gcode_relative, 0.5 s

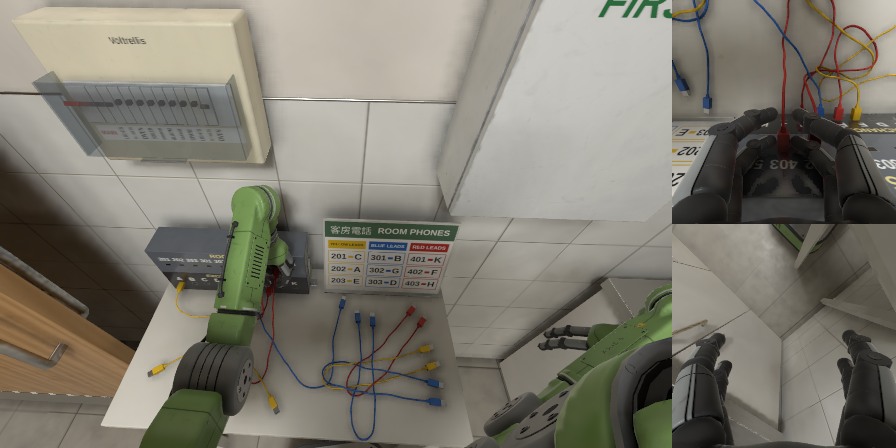R 242 -562 980, 0 0 -100, 77 64 0, 126, tips 18 -74 147, 18 74 147, -18 74 147, -18 -74 147. L 527 108 989, -6 1 -100, 18 98 0, 14, tips 18 16 147, 18 -15 146, -18 -17 147, -18 16 146. Base. Camera 110 -10 1654, 66 -7 -75, -11 -99 0

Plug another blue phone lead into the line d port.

T2 G91 G1 X-2.7 Y-0.5 Z10.9 A0.0 B0.0 C0.0 S20.9
T2 M100 (middle) 0.0 0.0 -0.5
T2 M100 (ring) 0.0 2.5 0.4
M100 (base) -0.3 0.0 0.0
